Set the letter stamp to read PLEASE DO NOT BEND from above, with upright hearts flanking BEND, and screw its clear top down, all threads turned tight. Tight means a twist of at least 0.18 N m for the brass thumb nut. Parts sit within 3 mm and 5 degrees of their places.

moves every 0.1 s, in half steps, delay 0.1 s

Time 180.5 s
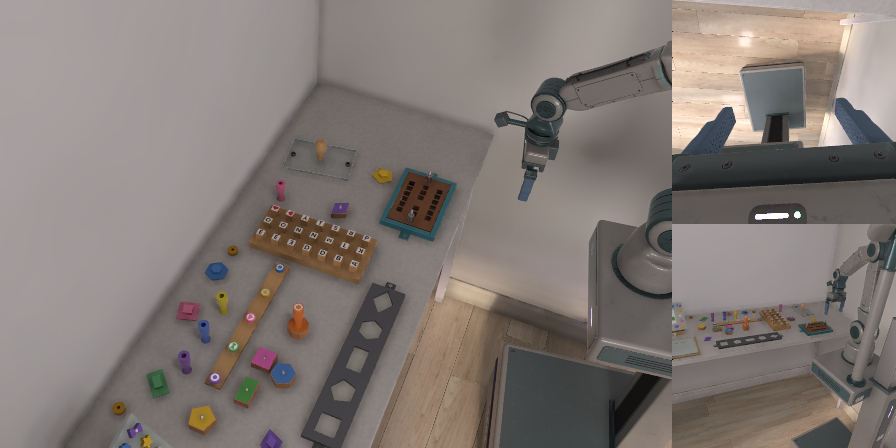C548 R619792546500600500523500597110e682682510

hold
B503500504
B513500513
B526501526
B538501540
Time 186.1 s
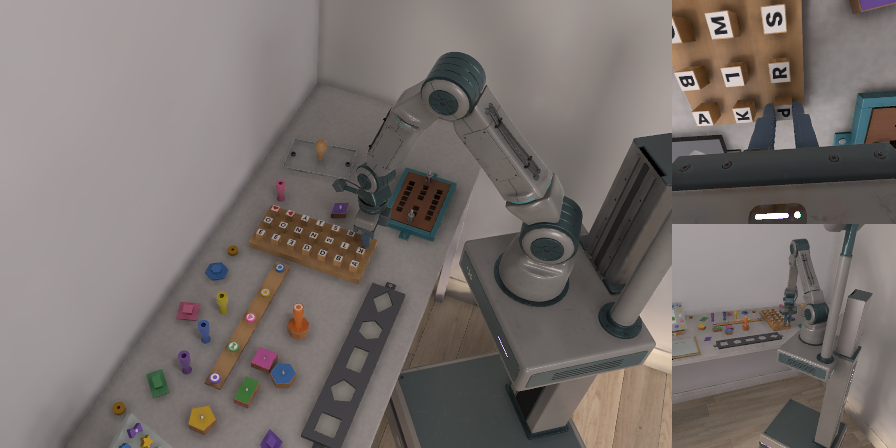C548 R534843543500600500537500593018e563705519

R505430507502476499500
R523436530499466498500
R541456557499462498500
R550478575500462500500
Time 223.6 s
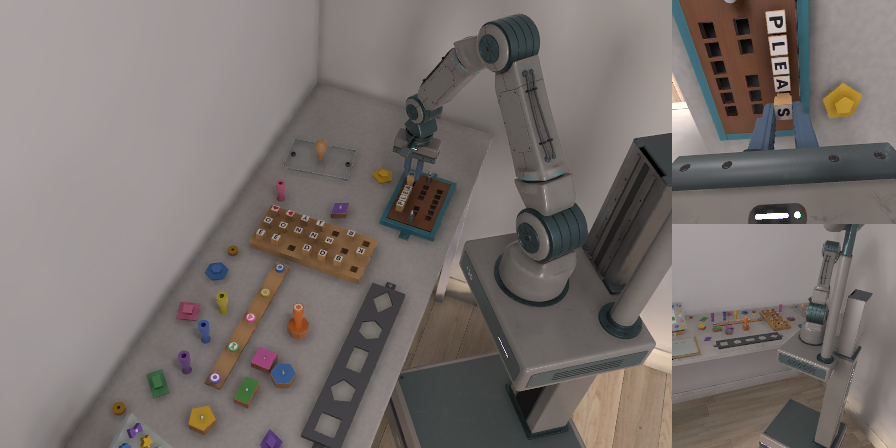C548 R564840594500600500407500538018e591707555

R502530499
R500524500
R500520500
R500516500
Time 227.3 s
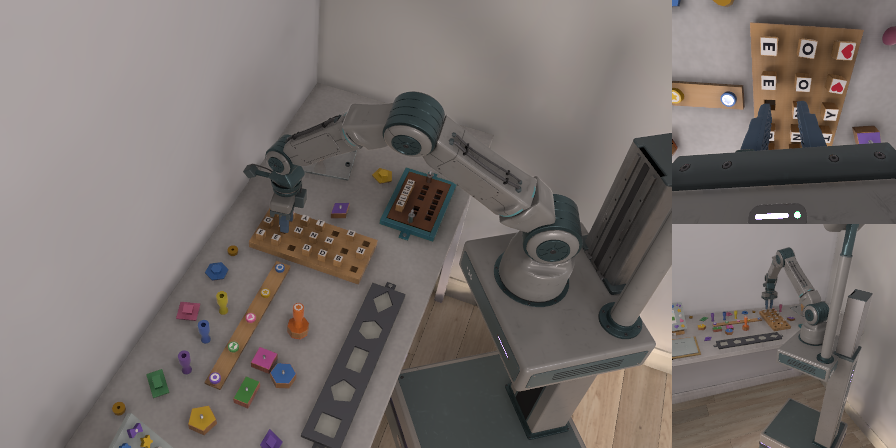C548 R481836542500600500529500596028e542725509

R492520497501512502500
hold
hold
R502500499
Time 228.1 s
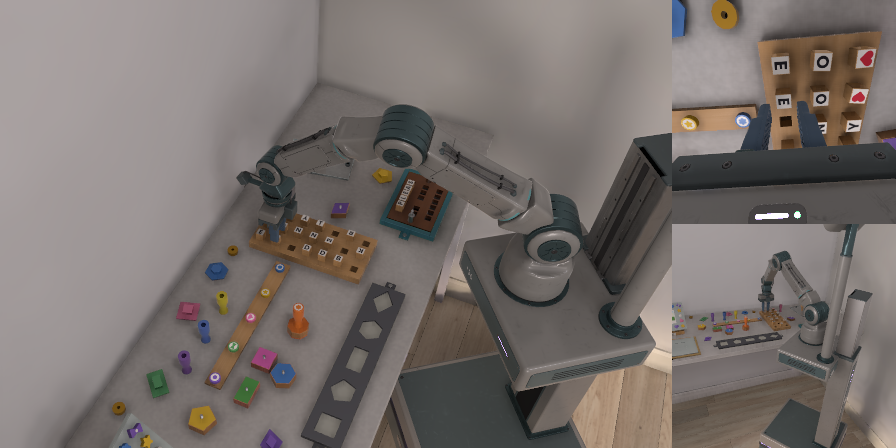C548 R479840541500600500535500594028e540728509

R500528500
R500518500
hold
R500502500
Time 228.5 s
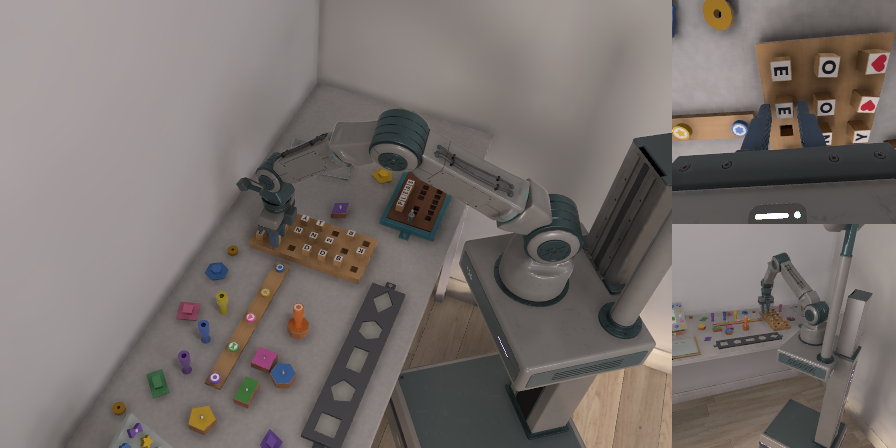C548 R479845541500600500535500594028e539731509

hold
hold
R500500500500500500472
hold
hold
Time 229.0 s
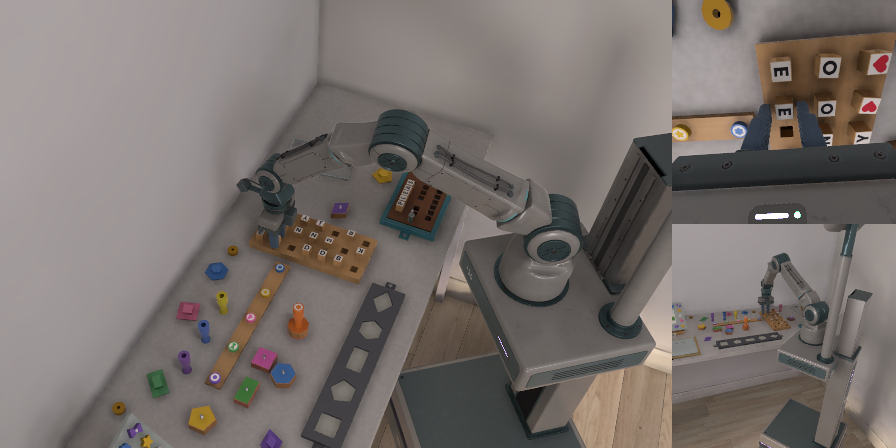C548 R479845541500600500535500594018e539731509

hold
R500494500
R500482500
R501460502500494500500
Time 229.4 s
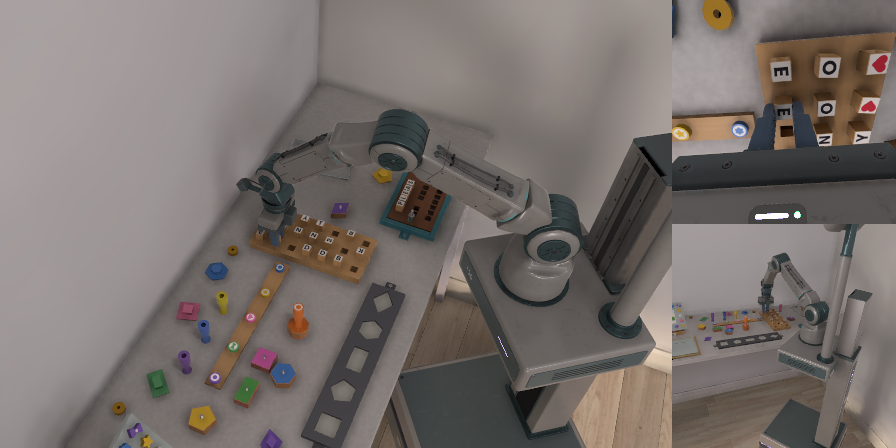C548 R479844541500600500535500594018e539730509

R503436501500484500500
R518430512500474500500
R548444532499466498500
R572466548499462498500
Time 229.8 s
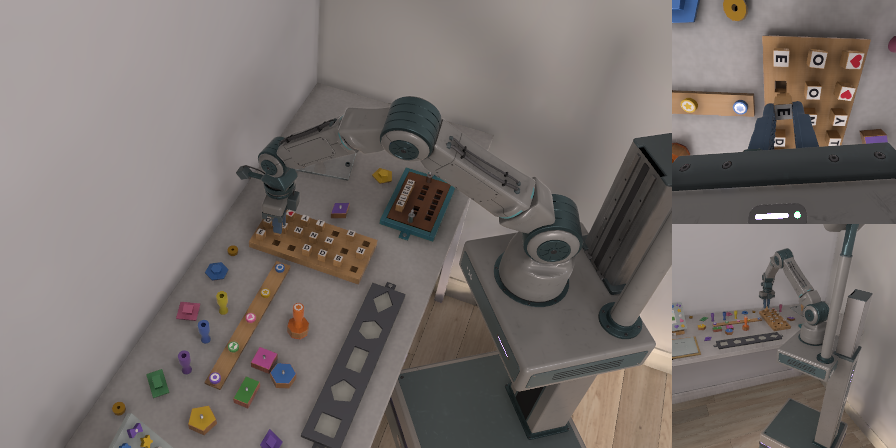C548 R483831544500600500518500598018e546720511

R582484553499462498500
R585496554500462500500
R585500554500462500500
R584500556499460498500
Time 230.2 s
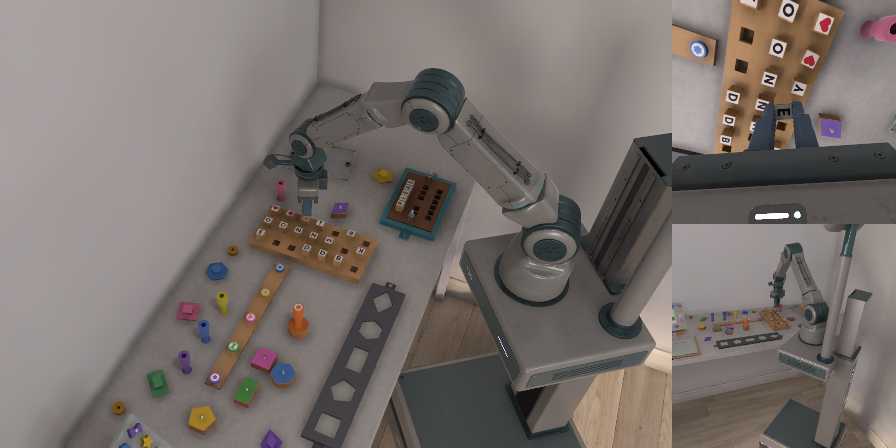C548 R501829556499600500490500600018e556712520

R584500556499460498500
R586500556500462500500
R586500556500462500500
R586500556500462500500
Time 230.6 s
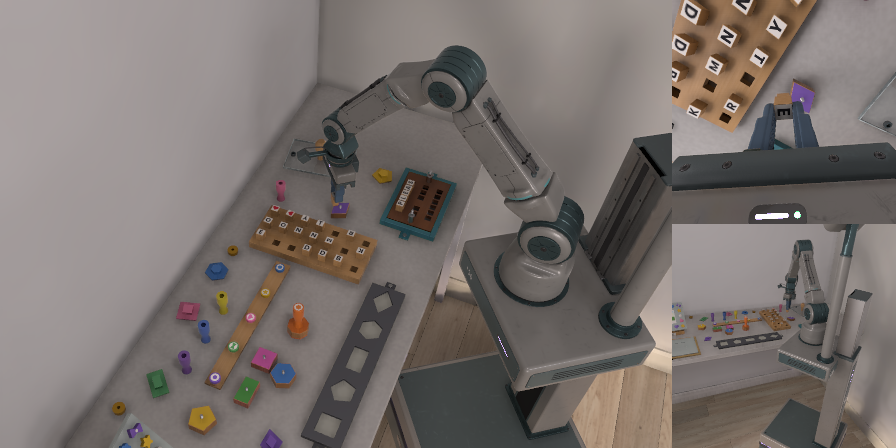C548 R521830569500600500459500591018e565706530

R584500556499460498500
R584498556499462498500
R585500554500462500500e545490536
R585500554500462500500
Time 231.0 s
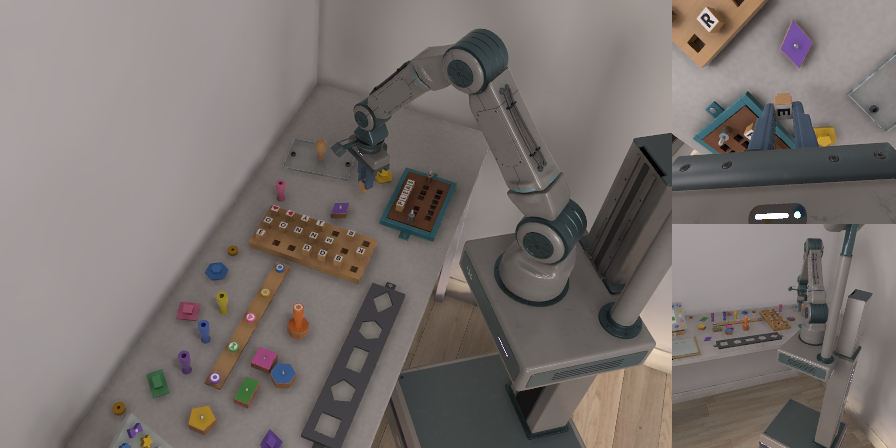C548 R537830579500600500438500578018e576704538

R585500554500460500500
R584500556500460500500
R584502556500460500500
R580508554500464500500
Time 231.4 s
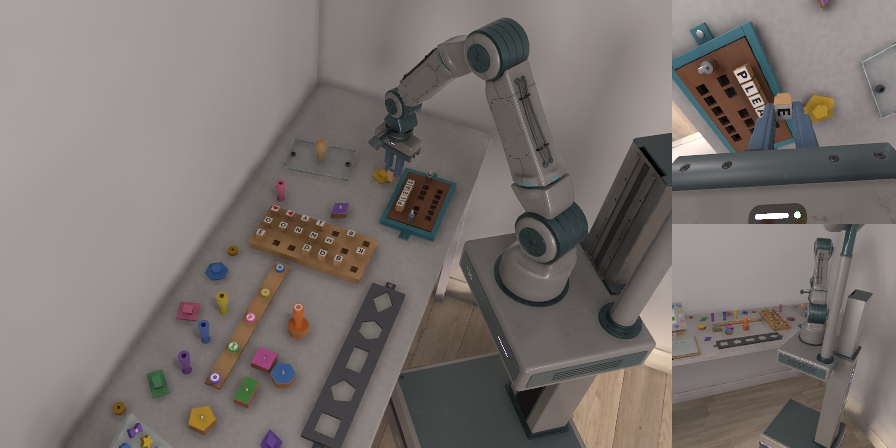C548 R555830591500600500418500557018e587702546

R573520546500466500500
R552528533500472500500
R527528517500480500500
R507520506500488500500
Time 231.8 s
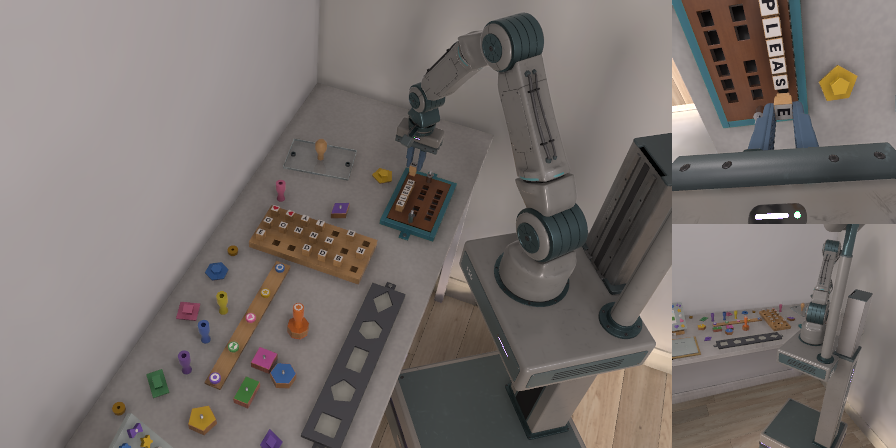C548 R566835598499600500408500539018e593705554

R500510500
hold
R500500500
hold
R500504500
